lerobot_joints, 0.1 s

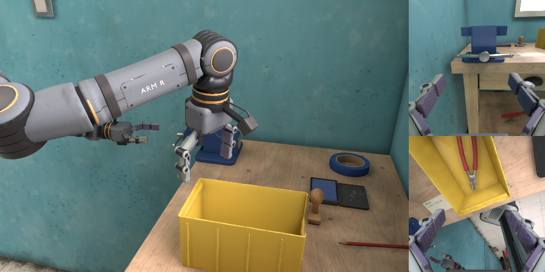R joints 18 68 84 74 -106 69, 448 -524 195, 1 12 -99, -95 -29 -5, 106. L joints -2 -3 77 106 -45 66, 562 41 36, 73 -68 3, -68 -74 0, 106. Torso joints 768. Camera 129 -1083 541, 45 80 -40, 87 -49 0
{"right_j1.pos": 18.5, "right_j2.pos": 68.2, "right_j3.pos": 84.3, "right_j4.pos": 73.8, "right_j5.pos": -105.9, "right_j6.pos": 69.3, "right_grip.pos": 100, "left_j1.pos": -2.1, "left_j2.pos": -2.9, "left_j3.pos": 76.8, "left_j4.pos": 105.9, "left_j5.pos": -45.0, "left_j6.pos": 66.2, "left_grip.pos": 100, "t1.pos": 767.6}

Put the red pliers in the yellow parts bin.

{"done": true}
